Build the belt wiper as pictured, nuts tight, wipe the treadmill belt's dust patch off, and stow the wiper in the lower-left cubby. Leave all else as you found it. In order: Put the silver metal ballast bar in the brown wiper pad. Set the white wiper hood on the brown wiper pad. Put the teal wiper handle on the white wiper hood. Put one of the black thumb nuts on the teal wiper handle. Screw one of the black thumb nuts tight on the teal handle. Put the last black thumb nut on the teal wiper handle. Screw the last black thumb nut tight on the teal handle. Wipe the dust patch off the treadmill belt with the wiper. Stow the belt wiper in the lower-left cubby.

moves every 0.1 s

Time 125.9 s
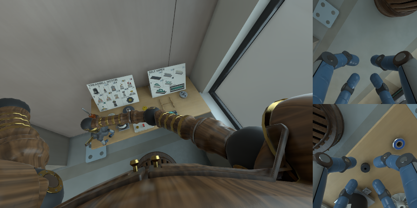C558 R392725311500600500471500596054t500464679i537500679m500537679r464500679e495635316 L355655198500600500598500518040t500530679i530500679m500471679r470500679e351591300 E490558

R505516509
R503515502
R501515499501500500500
R501516499
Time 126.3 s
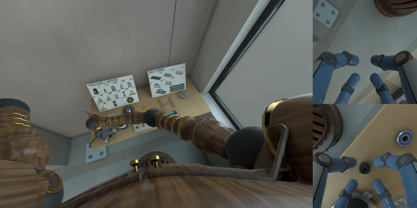C558 R394734315500600500473500596054t500464679i537500679m500537679r464500679e495637314 L355655198500600500598500518040t500530679i530500679m500471679r470500679e351591300 E490558

R501515499
R502508499
R502501500
hold
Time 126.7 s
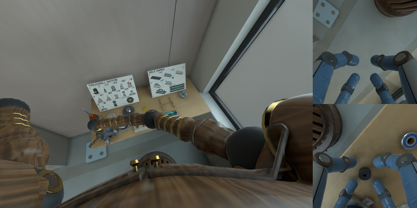C558 R394738315500600500473500596054t500464679i537500679m500537679r464500679e494637312 L355655198500600500598500518040t500530679i530500679m500471679r470500679e351591300 E490558

hold
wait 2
R501498498
hold
hold
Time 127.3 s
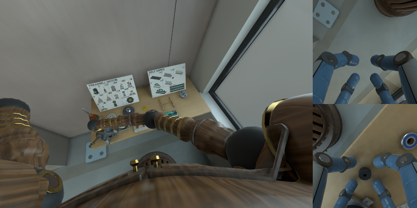C558 R394738315500600500473500596054t500464679i537500679m500537679r464500679e494637312 L355655198500600500598500518040t500530679i530500679m500471679r470500679e351591300 E490558

hold
Rt500504500i496500500m500496500r505500500
hold
Rt500504500i496500500m500495500r505500500
Rt500504500i495500500m500495500r505500500
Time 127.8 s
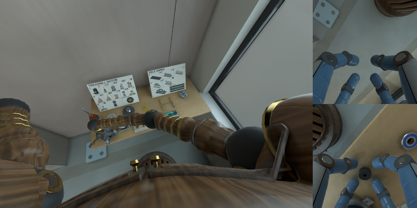C558 R394738315500600500473500596045t500468679i533500679m500533679r468500679e494637312 L355655198500600500598500518040t500530679i530500679m500471679r470500679e351591300 E490558

Rt500504500m500495500r505500500
Rt500504500i495500500m500495500r505500500
Rt500504500i495500500m500495500r505500500
Rt500504500i495500500m500495500r505500500
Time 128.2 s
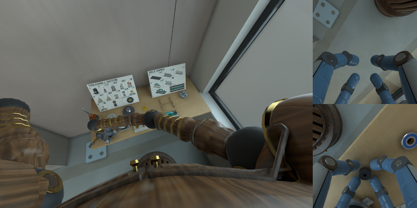C558 R394738315500600500473500596034t500473679i528500679m500527679r474500679e494637312 L355655198500600500598500518040t500530679i530500679m500471679r470500679e351591300 E490558

Rt500504500i495500500m500495500r505500500
Rt500504500i495500500m500495500r506500500
Rt500504500i495500500m500495500r506500500
Rt500504501i495500500m500495500r506500500
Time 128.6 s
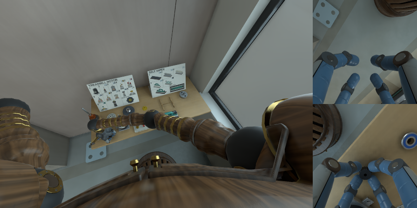C558 R394738315500600500473500596024t500478679i523500679m500522679r480500680e494637312 L355655198500600500598500518040t500530679i530500679m500471679r470500679e351591300 E490558

Rt500504501i494500500m500494500r503500500
Rt500503500i500500499m500499499r501500499
Rt500504497i493500496m500493496r508500495
Rt500507495i488500493m500488493r514500492
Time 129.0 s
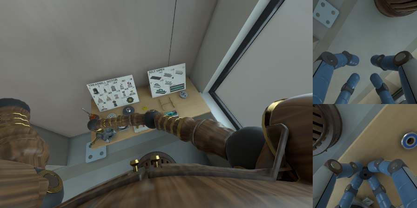C558 R394738315500600500473500596021t500480679i522500679m500521679r481500679e494637312 L355655198500600500598500518040t500530679i530500679m500471679r470500679e351591300 E490558

hold
Rr512500494
hold
hold
R501486499e499495507
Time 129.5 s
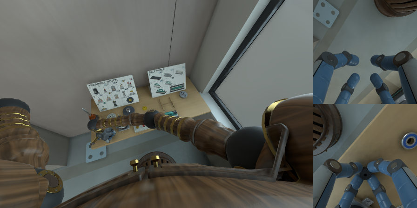C558 R394737315500600500473500596020t500480678i521500679m500520679r481500679e494637312 L355655198500600500598500518040t500530679i530500679m500471679r470500679e351591300 E490558

R503472498e504494512
R508467493e510499512
R516469485t500508496i486501493m499487493r514500493
R526473476t500509495i485501492m499485492r515500492
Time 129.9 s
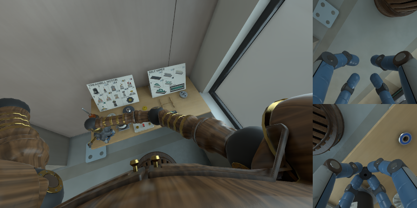C558 R397725312499600500473499596020t500480678i521500679m501520679r482500679e501638318 L355655198500600500598500518040t500530679i530500679m500471679r470500679e351591300 E490558

R534476471i484501492r516499492
R542479472500497499500e533516504
R547482480500493499500e536514506
R551487492499489498500r516500492e540513507
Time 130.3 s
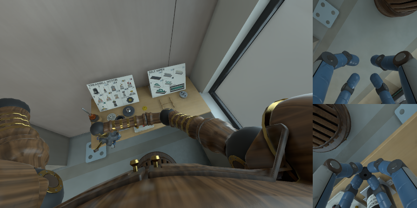C558 R416715301498600501466499594020t500480678i521500679m500520679r482500679e518646320 L355655198500600500598500518040t500530679i530500679m500471679r470500679e351591300 E490558

R553491502499487498500e543510509
R553494509500485498500e545506511
R553496514500484498500e545503512
R553497517499484498500e546499513
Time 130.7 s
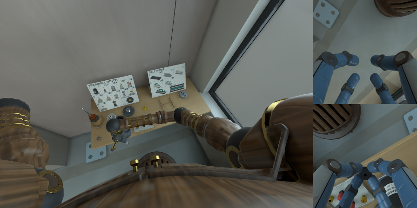C558 R438712306498600500446499584020t500480678i521500679m500520679r482500679e539650324 L355655198500600500598500518040t500530679i530500679m500471679r470500679e351591300 E490558

R552496519499484498500e545494515
R550497523500485498500e544489517
R548498527500486498500e543485518
R546499530500487498500
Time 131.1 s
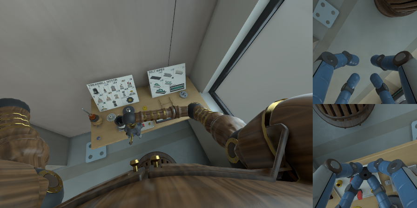C558 R459711316499600500428499570020t500480678i521500679m500520679r482500679e561646331 L355655198500600500598500518040t500530679i530500679m500471679r470500679e351591300 E490558

R544499534500487498500
R541500536499488499500
R539500537499489499500e536477514
R539500538500489499500e534475513
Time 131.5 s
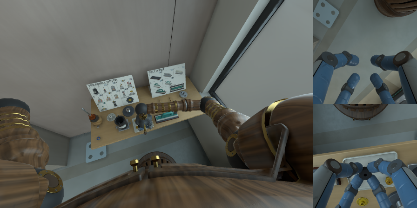C558 R476711333499600500417499556020t500480678i521500679m500520679r482500679e579638336 L355655197500600500598500518040t500530679i530500679m500471679r470500679e350591300 E490558

R539500539500489499500e534476510
R539501538500489499500e532477508
R538500538500490500500e530477507
R537501536500490500500e528477505
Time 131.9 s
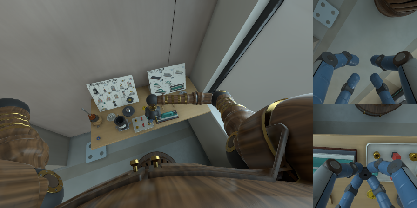C558 R493712350500600500409500541020t500480678i521500679m500520679r482500679e594627340 L354655197500600500598500518040t500530679i530500679m500471679r470500679e350591299 E490558

R534505533500491500500
R524514524500494500500
R513521512500497499500
R505525503
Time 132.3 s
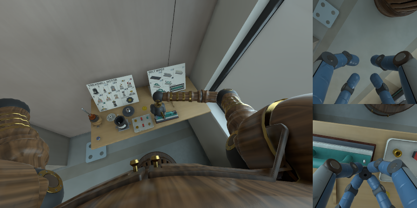C558 R501719359500600499406500533020t500480678i521500679m500520679r482500679e601623339 L354655197500600500598500518040t500530679i530500679m500471679r470500679e350591299 E490558

R502524500501499500500
R501515499
hold
hold
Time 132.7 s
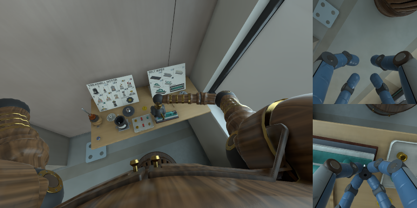C558 R502725359500600500405500533020t500480678i521500679m500520679r482500679e600626338 L354655197500600500598500518040t500530679i530500679m500471679r470500679e350591299 E490558

hold
hold
R501501500
R501503500
R501505499
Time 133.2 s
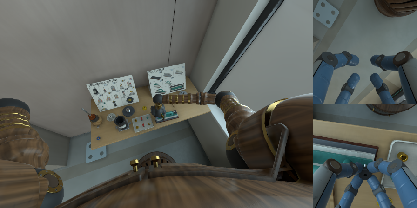C558 R502725359500600500405500533020t500480678i521500679m500520679r482500679e600626338 L354655197500600500598500518040t500530679i530500679m500471679r470500679e350591299 E490558

R501505499
R501505499
R501505500500501500500
R501504500500502500500
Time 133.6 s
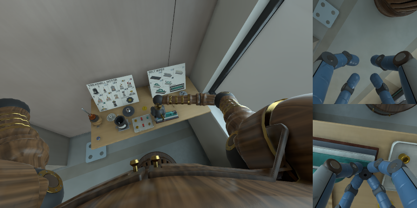C558 R501728359500600500406500533020t500480678i521500679m500520679r482500679e599627337 L354655197500600500598500518040t500530679i530500679m500471679r470500679e350591299 E490558

R501503500500504500500
R502501499500509500500
R502500499500513501500
R501501499500515500500e500508493
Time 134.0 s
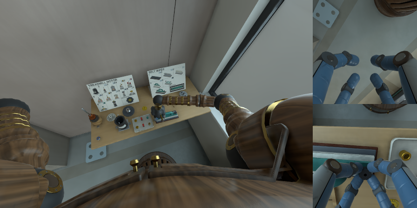C558 R502729359500600500409500542020t500480678i521499679m501520679r482501679e599630335 L354655197500600500598500518040t500530679i530500679m500471679r470500679e350591299 E490558

R501500499500515500500
R501500499500513500500i484503491m498486492
R501500499500511500500
R501500499500507500500
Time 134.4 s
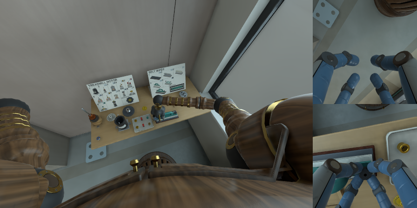C558 R502729359500600500421500562020t500480678i521500679m500520679r482500679e599633332 L354655197500600500598500518040t500530679i530500679m500471679r470500679e350592300 E490558

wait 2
Rt500507497i488501495m499489495r512500494
Rt500502499i496500498m500496498r504500498
Rt500499500i501500500m500501500r499500500
Rt500499500m500501500r499500500
Rt500498500i502500500m500502500r498500500
Rt500498500i502500500m500502500r498500500
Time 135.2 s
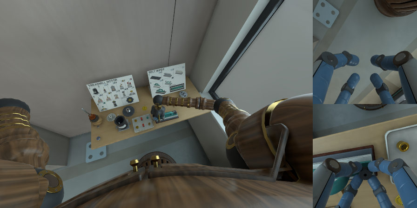C558 R502729359500600500423500564024t500478679i523500679m500522679r479500680e599634331 L354655197500600500598500518040t500530679i530500679m500471679r470500679e350591300 E490558

Rt500495499i505500499m500505499r494500499
Rt500496500i504500500m500504500r493500500
Ri502500500r495500500
hold
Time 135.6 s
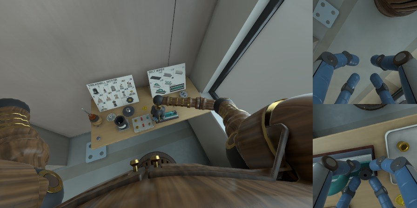C558 R502729359500600500423500564033t500473679i527500679m500526679r473500679e599634331 L354655197500600500598500518040t500530679i530500679m500471679r470500679e350591300 E490558

Rm500501500
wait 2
R501492499
R501485499501500499500
R500485498502500496500
